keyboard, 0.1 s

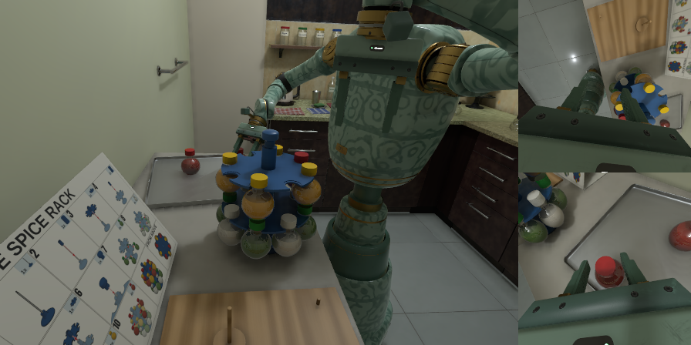R -44 404 1005, -36 66 -66, -88 0 48, 56. L 168 119 461, -1 100 0, -93 -1 37, 60. Base. Camera 510, 2 42 91, 100 -4 0

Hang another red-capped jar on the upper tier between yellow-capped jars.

R> f1
